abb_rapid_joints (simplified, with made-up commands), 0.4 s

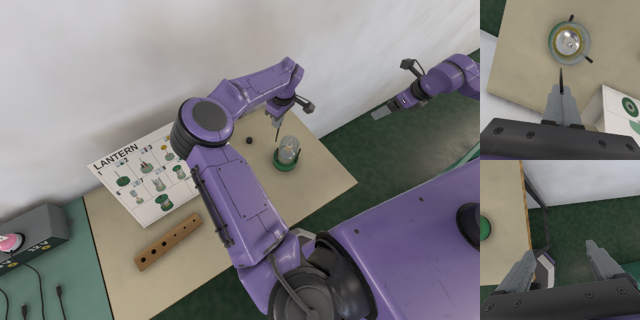R joints 119 102 56 136 49 86 0, 403 -349 214, 33 7 -94, 20 -98 0, 82. L joints 106 12 63 84 86 81 -114, 517 9 192, 2 -1 -100, -41 91 -1, 4. Torso joints 827. Base. Camera 120 299 814, 44 -16 -88, -39 -92 -3
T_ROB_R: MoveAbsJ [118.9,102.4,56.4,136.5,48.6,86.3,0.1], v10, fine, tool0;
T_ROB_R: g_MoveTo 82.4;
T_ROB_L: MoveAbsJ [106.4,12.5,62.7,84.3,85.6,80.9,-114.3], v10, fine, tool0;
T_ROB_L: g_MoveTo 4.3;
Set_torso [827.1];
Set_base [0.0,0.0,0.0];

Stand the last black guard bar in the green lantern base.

T_ROB_L: MoveAbsJ [104.7,6.1,63.5,77.0,87.0,82.4,-137.2], v80, fine, tool0;
T_ROB_L: g_MoveTo 0.1;
